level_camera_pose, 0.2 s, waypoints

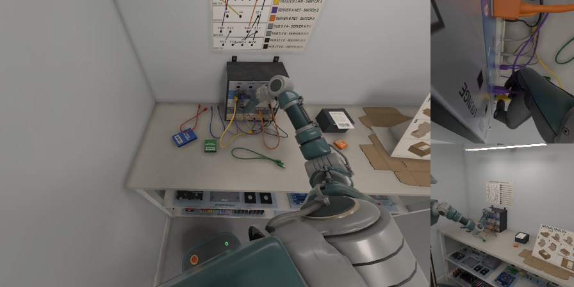R 88 462 582, -82 14 55, 4 98 -18, 8, tips 18 31 106, 18 65 107, 6 43 74, -10 41 65, -21 39 58. Base. Camera 632, 0 82 57, 100 0 0
R522615396418514555504598482008t500500500i500500500m500500500r500500500l500500500 B500500500

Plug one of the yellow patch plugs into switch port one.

R522615393418513555504598482007t500501500i500499501r500500501l500500501
